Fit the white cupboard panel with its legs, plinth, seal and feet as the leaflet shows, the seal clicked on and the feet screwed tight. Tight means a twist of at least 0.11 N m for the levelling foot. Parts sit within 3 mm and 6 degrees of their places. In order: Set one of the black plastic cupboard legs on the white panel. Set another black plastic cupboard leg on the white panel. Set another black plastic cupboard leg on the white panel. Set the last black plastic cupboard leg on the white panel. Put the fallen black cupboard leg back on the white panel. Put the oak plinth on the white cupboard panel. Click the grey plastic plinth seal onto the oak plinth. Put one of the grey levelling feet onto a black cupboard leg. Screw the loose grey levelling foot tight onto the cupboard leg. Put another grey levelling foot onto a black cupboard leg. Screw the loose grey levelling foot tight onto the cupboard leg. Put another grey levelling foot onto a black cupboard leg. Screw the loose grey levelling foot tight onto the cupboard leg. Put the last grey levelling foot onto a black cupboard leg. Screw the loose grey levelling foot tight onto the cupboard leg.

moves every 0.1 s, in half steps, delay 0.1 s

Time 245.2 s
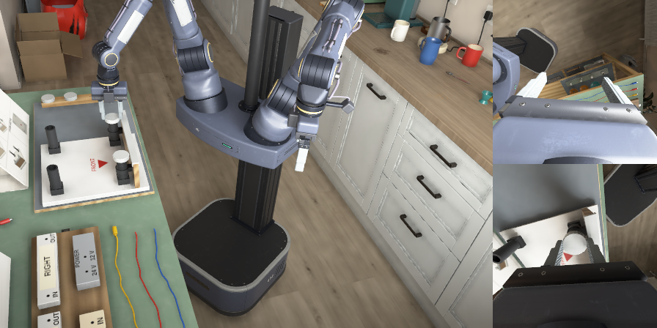C539 R405727580499600500599501517046e446609611 L548675479500600500487500401110e573608553

R501500502500570500509
R501500502500526500500
hold
hold
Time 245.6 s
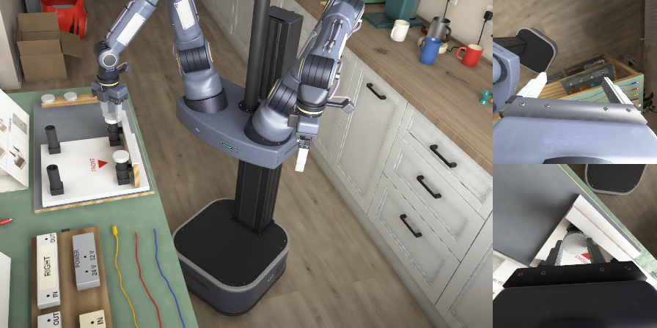C539 R405727580499600500589501455046e450609606 L548675479500600500487500401110e573608553

hold
hold
hold
R501498502500454500500
R501498502500408500500
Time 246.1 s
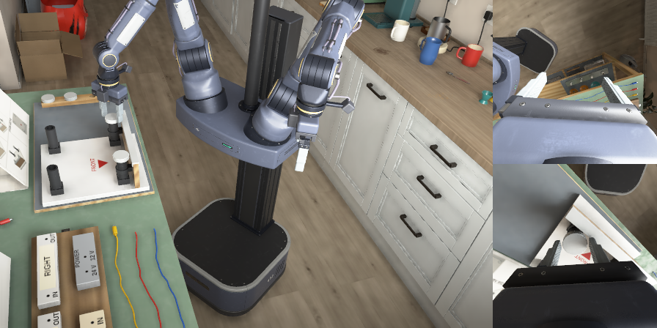C539 R405727581499600500590501456055e450609605 L548675479500600500487500401110e573608553

R501498502500386500500
R501498502500384500500
R501498502500384500500
R501498502499384498500
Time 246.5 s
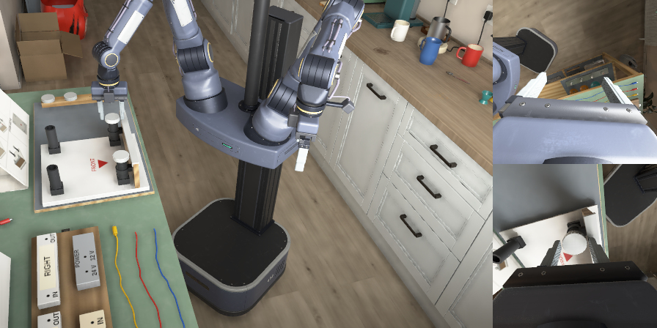C539 R405727580499600500599501517055e445609613 L548675479500600500487500401110e573608553

R501498502499386498500
R501498502500384500500
R501498502500384500500
R501498504500386500500
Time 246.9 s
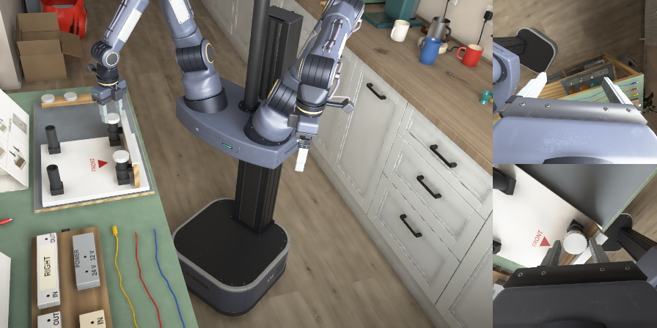C539 R405727580500600499544500590055e440609619 L548675479500600500487500401110e573608553

R501500502500384500500
R503500501500384500500
R501498502500382500500
R501498502500382500500
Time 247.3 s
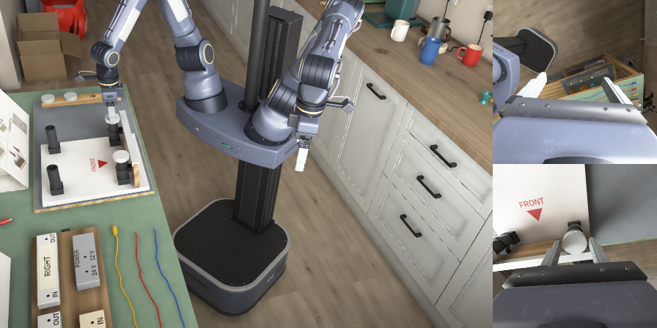C539 R405727580500600500464500593055e436610623 L548675479500600500487500401110e573608553

R501498502500382500500
R501498502500384500500
R501498502500384500500
R501498502500384500500
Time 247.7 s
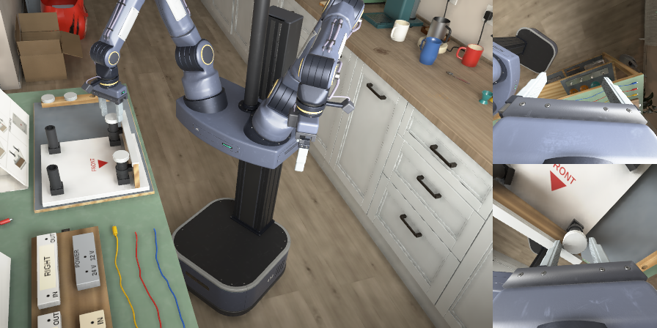C539 R405727580500600500407500536055e433611626 L548675479500600500487500401110e573608553

R501498502500384500500
R501498502500384500500
R501498504500384500500
R501498502500382500500
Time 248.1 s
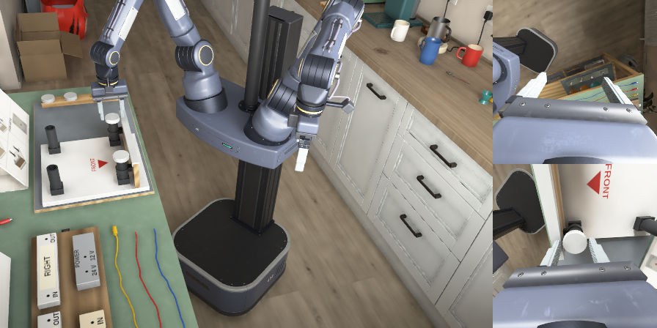C539 R405727580500600501411501455055e431612628 L548675479500600500487500401110e573608553

R501500502500384500500
R501500502500386500500
R501498502500386500500
R501498502500386500500
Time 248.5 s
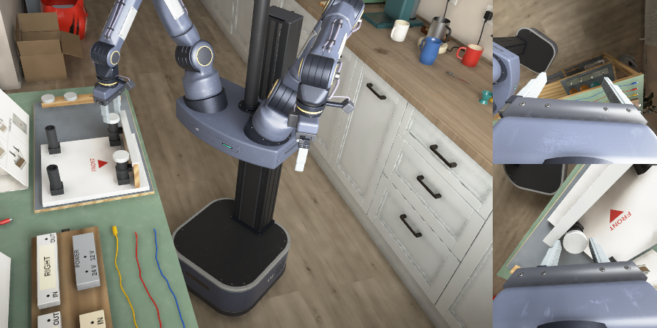C539 R405727581500600501474501403055e429613631 L548675479500600500487500401110e573608553

R501498502500406500500
R501500502500430500500
R501498502498462501500
hold
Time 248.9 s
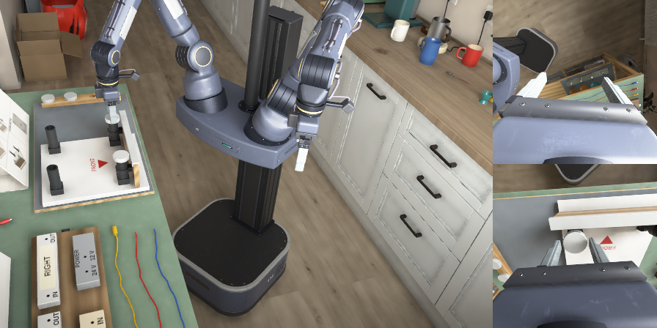C539 R405726580499600501541501409055e428614633 L548675479500600500487500401110e573608553

R503498501500498500500
R503500501500500500494
R501500502
hold
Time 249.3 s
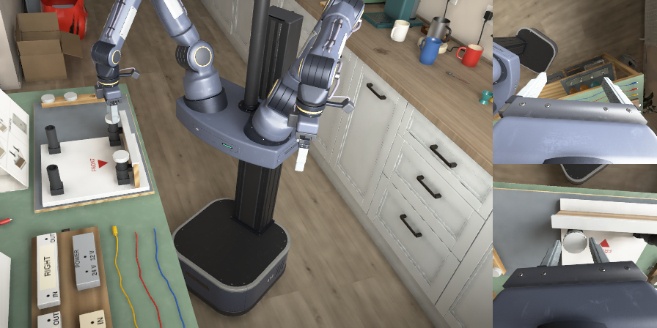C539 R405726580499600500547501412055e428614633 L548675479500600500487500401110e573608553

hold
R501498502500500500494
hold
R501498502500500500494
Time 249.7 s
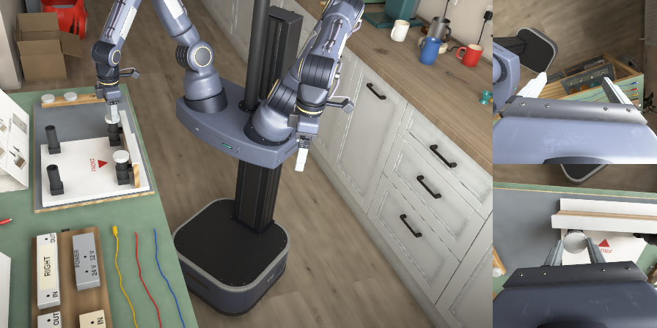C539 R405726581499600500547500412045e428614633 L548675479500600500487500401110e573608553

hold
R501500502500508500494
R501500502500548500500
R501500502500590500500
R501500502500612500500
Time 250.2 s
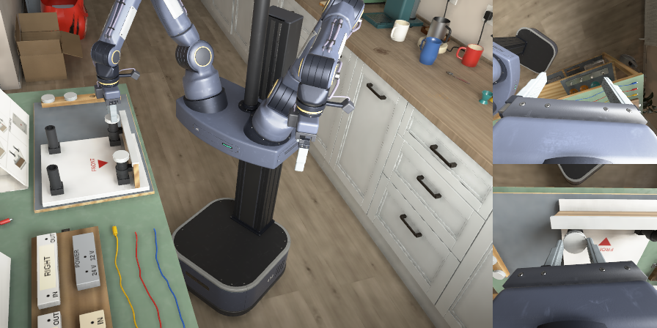C539 R405726581499600500535500406045e428614633 L548675479500600500487500401110e573608553

R501500502500614500500
R501500502500614500500
R501500502500616500500
R503500501500618500500
